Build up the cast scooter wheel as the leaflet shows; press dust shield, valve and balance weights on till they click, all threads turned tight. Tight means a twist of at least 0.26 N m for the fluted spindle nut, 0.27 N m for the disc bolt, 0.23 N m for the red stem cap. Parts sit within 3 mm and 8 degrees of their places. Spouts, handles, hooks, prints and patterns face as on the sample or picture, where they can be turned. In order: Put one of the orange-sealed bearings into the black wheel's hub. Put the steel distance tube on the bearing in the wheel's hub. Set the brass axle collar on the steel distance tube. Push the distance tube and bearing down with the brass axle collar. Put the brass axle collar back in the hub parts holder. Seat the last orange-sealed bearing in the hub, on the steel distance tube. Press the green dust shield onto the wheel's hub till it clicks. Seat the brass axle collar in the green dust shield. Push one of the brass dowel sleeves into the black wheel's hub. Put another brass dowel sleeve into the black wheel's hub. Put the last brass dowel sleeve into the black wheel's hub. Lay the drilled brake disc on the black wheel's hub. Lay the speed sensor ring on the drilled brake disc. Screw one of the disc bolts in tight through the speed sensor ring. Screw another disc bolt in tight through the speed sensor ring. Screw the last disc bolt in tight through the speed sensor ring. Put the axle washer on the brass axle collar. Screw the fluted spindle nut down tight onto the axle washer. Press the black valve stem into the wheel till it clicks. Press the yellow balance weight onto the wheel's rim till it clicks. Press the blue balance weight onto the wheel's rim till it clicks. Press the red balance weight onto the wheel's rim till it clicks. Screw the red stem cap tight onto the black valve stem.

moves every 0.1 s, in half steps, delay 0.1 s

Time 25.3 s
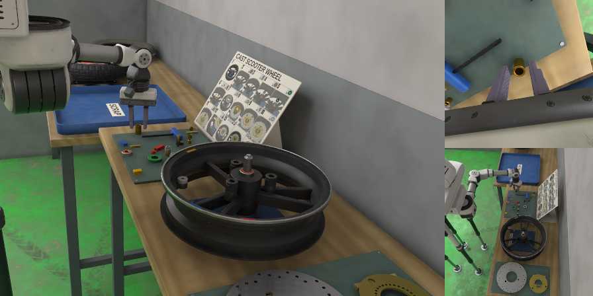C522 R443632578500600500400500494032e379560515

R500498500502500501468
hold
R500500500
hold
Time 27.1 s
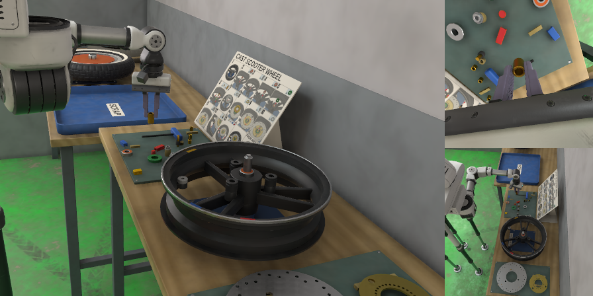C522 R459613555500600501400500494018e379549515

R558470415
R560470416
R558472415
R559472413
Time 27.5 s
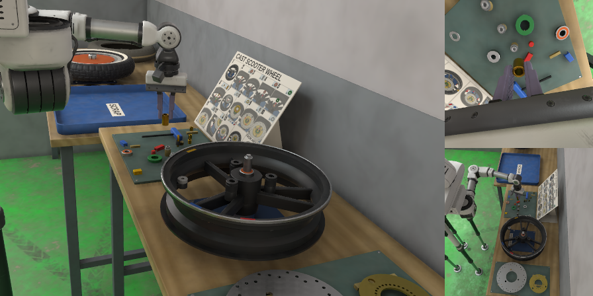C522 R473606537500600501400500494018e385544517

R558470415
R558470415
R558472415
R558472415
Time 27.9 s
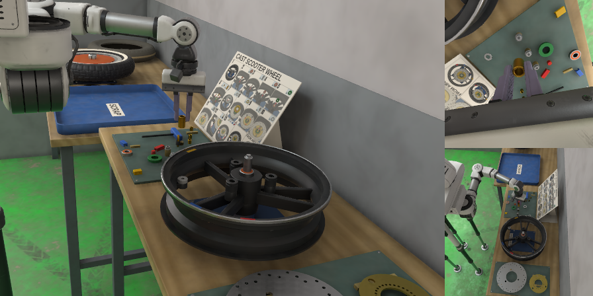C522 R484600520500600501400500494018e393540520

R557472417
R557472417
R558470415
R558470415
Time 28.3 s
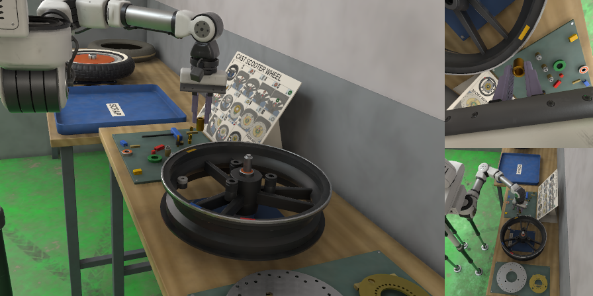C522 R499593499500600500400500494018e413534522

R558470415
R560472416
R559472418
R557472417
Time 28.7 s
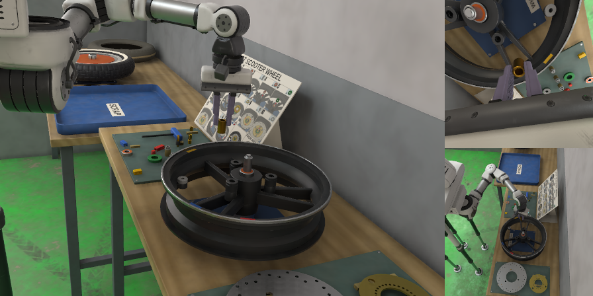C522 R512587481500600500400500494018e433528520

R553474422
R548480430
R532500456
R514516480
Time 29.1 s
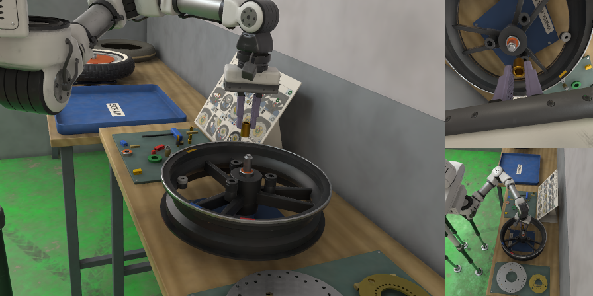C522 R523582465500600500400500494018e448525515

R504514495
hold
hold
hold
R500514500
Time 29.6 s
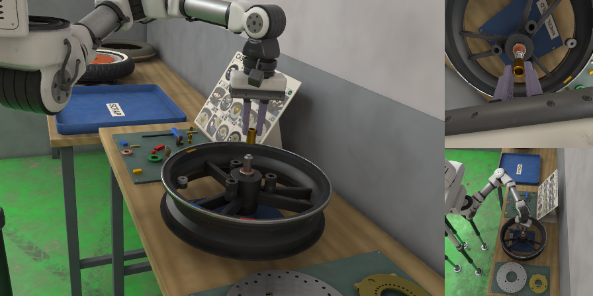C522 R524585463501600500400501494018e449525515

R500528500
R500532500
R500530500
R498526499
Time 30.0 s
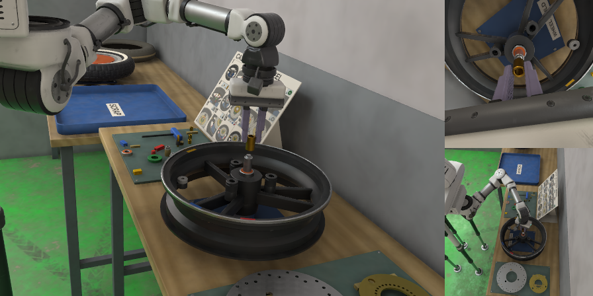C522 R524590463501600500400501494018e450528516

R500522500
R500518500
R500520500
hold
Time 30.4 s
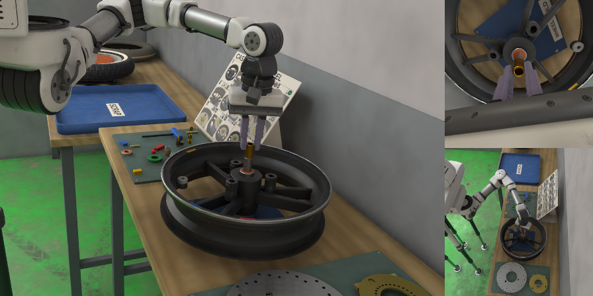C522 R524593463501600500400501494018e450529516

hold
R499518502
hold
R499516502
R499512502
